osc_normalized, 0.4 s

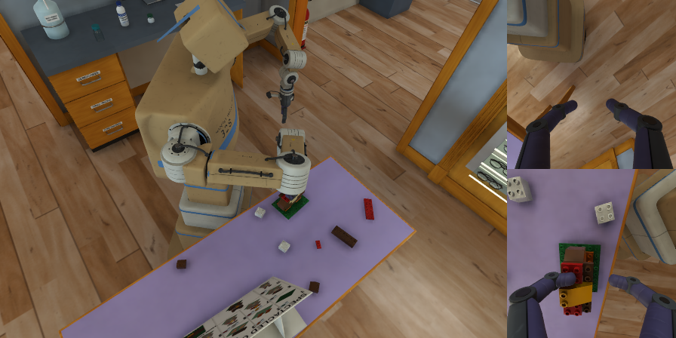R 312 -80 805, 2 -1 -100, -79 62 -2, 44, tips 0 -29 130, 0 31 131. L 280 344 806, 0 0 -100, -13 99 0, 43, tips 0 31 146, 0 -29 147. Base. Camera 279 -765 1861, -7 59 -80, 99 14 2

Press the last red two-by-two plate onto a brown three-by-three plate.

[0.008, -0.010, 0.087, -0.006, 0.009, 0.013, 0.18, 0.000, 0.010, -0.016, 0.000, 0.000, 0.000, 0.002, 0.002, -0.002, 0.000, 0.000, 0.000, 0.30, 0.000, 0.000, 0.000, 0.000, 0.000, 0.000, 0.000, 0.000, 0.000]
